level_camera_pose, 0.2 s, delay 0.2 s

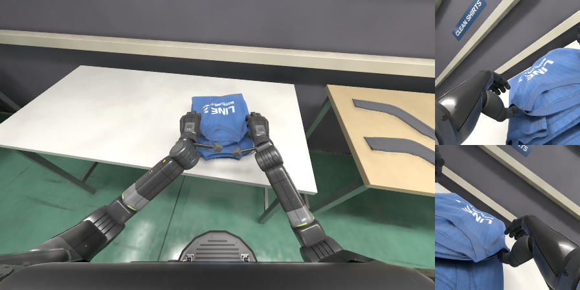R 135 507 483, -7 73 68, -2 -68 73, 45, tips 15 17 124, 21 76 125, 4 76 125, -12 77 121, -28 78 109. L -81 493 472, 3 78 63, 3 62 -78, 44, tips 15 -18 124, 21 -76 125, 4 -76 125, -13 -77 122, -28 -78 109. Base. Head 0 52. Camera 613, 0 80 60, 100 0 0
R534627371493573568498432573045t500500500i500500500m500500500r500500500l500500500 L480623368503578563503562422044t500500500i500500500m500500500r500500500l500500500 B500500500 E500500

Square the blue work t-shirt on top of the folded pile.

R534628372493582557498443582045 L480625369504590544503544410043m500501500
